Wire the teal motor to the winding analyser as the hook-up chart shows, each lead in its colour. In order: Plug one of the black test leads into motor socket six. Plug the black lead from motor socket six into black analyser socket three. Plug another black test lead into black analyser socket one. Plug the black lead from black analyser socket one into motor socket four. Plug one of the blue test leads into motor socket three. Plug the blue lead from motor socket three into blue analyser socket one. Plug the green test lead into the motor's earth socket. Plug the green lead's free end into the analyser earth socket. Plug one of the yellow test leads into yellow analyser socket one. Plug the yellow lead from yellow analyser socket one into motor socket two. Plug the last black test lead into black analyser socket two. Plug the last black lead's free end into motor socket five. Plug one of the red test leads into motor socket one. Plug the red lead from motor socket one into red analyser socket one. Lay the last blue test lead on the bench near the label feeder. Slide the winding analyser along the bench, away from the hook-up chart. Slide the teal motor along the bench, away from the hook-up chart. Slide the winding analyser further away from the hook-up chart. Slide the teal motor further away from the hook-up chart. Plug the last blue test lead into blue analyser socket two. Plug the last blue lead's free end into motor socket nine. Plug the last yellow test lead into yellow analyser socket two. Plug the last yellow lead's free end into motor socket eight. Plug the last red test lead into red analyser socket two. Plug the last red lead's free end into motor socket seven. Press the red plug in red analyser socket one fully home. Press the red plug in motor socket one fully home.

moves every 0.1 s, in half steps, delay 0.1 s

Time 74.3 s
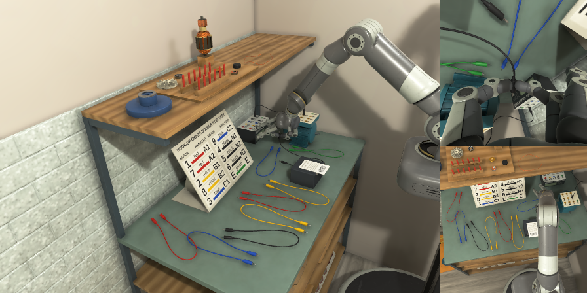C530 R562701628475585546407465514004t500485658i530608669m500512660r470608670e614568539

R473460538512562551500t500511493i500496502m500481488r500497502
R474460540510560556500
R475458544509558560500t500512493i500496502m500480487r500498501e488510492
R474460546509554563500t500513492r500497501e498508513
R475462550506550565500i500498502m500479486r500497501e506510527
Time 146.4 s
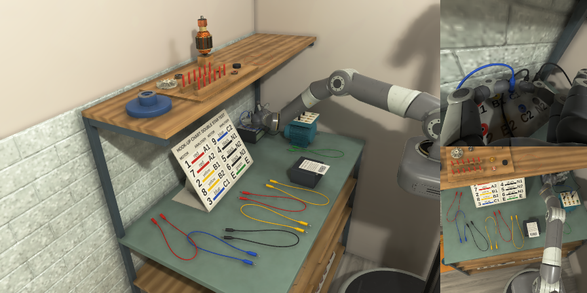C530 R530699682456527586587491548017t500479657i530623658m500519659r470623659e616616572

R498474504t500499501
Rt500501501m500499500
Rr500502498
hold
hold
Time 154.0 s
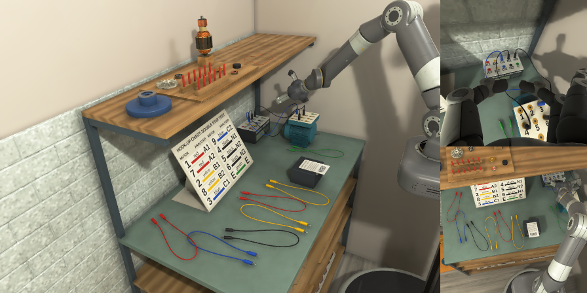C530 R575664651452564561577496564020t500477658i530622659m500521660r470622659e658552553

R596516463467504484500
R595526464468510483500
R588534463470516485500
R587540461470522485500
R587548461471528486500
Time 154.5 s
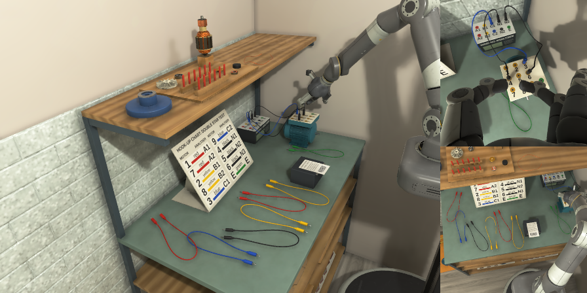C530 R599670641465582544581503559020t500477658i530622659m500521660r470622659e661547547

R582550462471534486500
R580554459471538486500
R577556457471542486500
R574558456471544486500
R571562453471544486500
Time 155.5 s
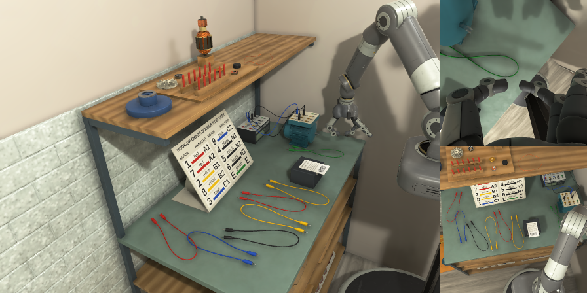C530 R640706616504600502600496495020t500477658i530622659m500521660r470622659e644559556

R510550493
R504528496500500500500
R501508499
hold
hold
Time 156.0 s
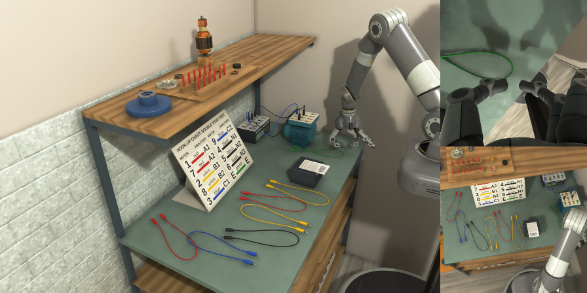C530 R643715614505600500600495494020t500477658i530622659m500521660r470622659e644563560

R500522506500510500500
R500542511500520500500
R500546511499518499500
R498538507500512500500
R500530500
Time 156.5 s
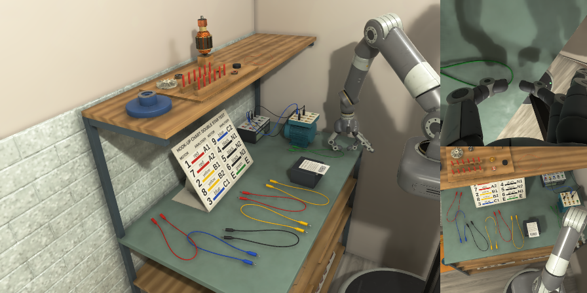C530 R643723616505600498598495482020t500477658i530622659m500521660r470622659e641571565

R501522501
R499512501
R499504499
hold
Rt500499501
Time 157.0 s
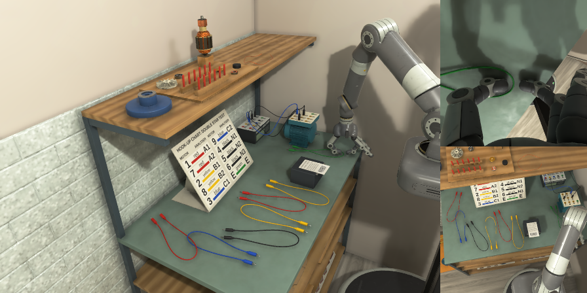C530 R643727616505600499598495481020t500478657i530622659m500521660r470622659e641573567

R500502500t500503501i500503497m500496500r500502498
Rt500504501m500495500
Rt500504501m500495500
Rt500503501i500503497m500495500r500503497
Rt500503501m500495500
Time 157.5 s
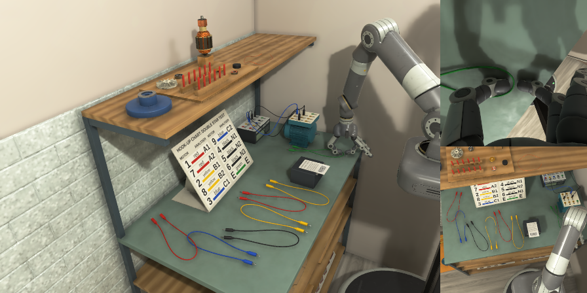C530 R642727616505600499598495481010t500482657i530621660m500515660r470621660e641573567

Rt500503501m500495500
Rt500503500m500495500
Rt500504500m500495500
Rt500504500m500496500
Rm500495500
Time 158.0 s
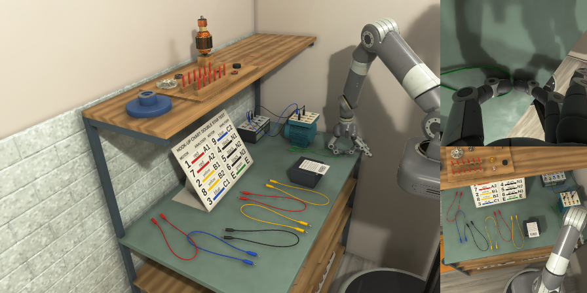C530 R642727616505600499598495481000t500486657i530621661m500508660r470621660e641573567

Rt500504501m500495500
Rm500495499
Rt500504500m500496499
Rt500503498m500493496r500503497
Rt500509494i500500499m500483489r500500499
Rt500515490i500497503m500475481r500496503
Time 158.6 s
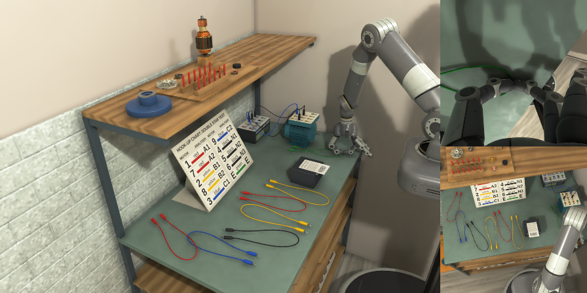C530 R642727616505600499598495481000t500488658i530620661m500507661r470620661e641572567

Rt500516489i500494505m500473479r500494505
Ri500494505r500495504
Ri500493505r500496503
Rt500516489i500494504r500496502
Ri500496503r500497502
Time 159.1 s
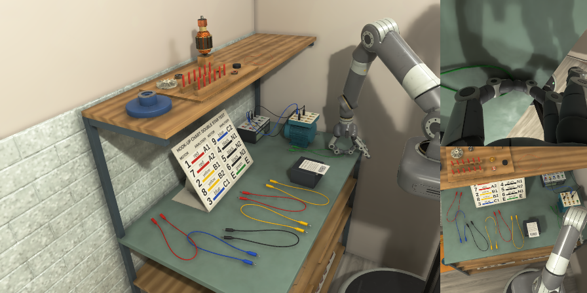C530 R642727616505600499598495481000t500488658i530611668m500506661r470611668e641573567

Ri500495503r500498501
Rr500495503
R501498499i500498501r500495503
R501476499500498500500i500497501r500495503
R499446499500492500500i500497502m500473479r500496502
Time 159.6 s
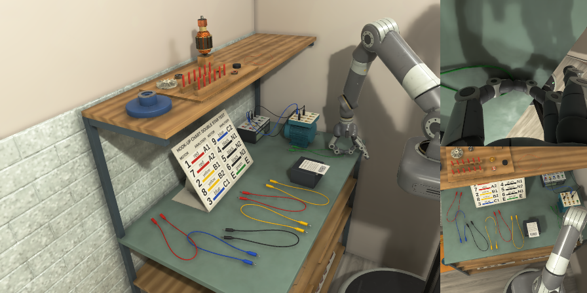C530 R643725616505600499598495482000t500488658i530605672m500506661r470604672e641571566

R499414496500476497500i500496502
R497394494500458497500i500496502r500498501
R495390491500442497500i500498501r500497501
R493394487500430494500i500497501e537434436
R488406484500422492500r500497501
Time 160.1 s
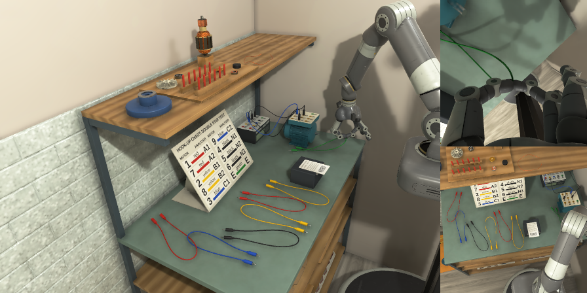C530 R641698614507600503596493525000t500488658i530600674m500506661r470599675e648553549

R484416482500418492500r500496501
R480424481498416491500i500497501r500496502
R477430481496416490500i500496501r500497501
R474434480496418490500
R468436477496418490500
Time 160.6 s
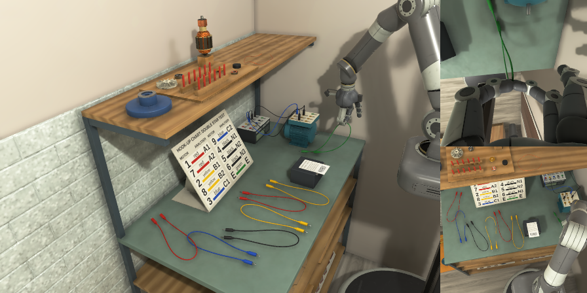C530 R636676609510599510548487587000t500488658i530594676m500506661r470594676e656542534

R464436479493418490500
R461436479493420490500
R458438478493420490500
R458438478492420491500
R457436483490420493500
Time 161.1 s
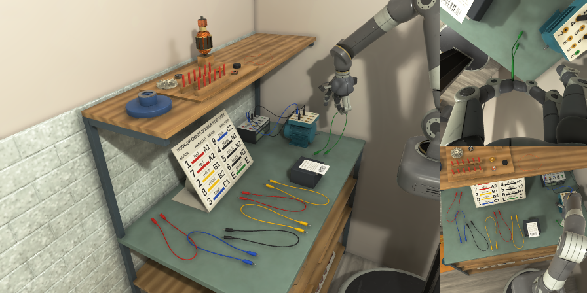C530 R625659602510599513470491595000t500488658i530594676m500506661r470594676e661537523

R458436484490422493500
R458438484488422492500
R460438486489422494500
R465440489489424497500
R468440492487424498500
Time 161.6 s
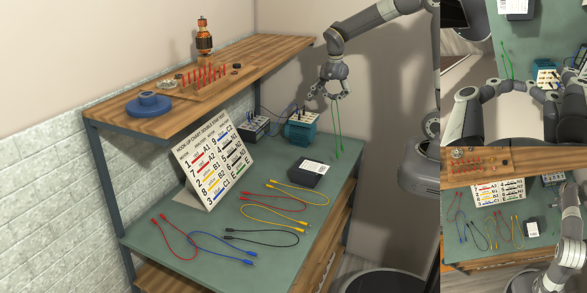C530 R614641598507599510413501548000t500488658i530594676m500506661r470594676e663535517

R472442496487424501500
R476446500489424502500
R483454502489424502500
R486466505490424504500
R488490505490428507500
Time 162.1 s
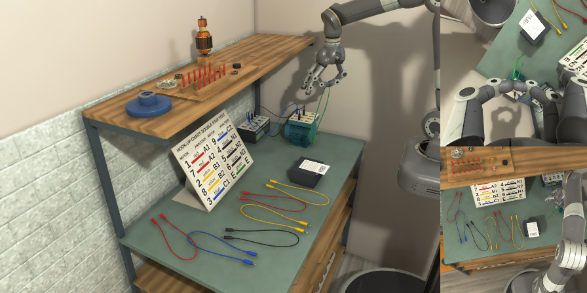C530 R607627598500600503403501476000t500488658i530594676m500506661r470594676e664535518

R493514507491434508500
R497534506495452507500
R500542503498474504500
R500528500499488501500
hold
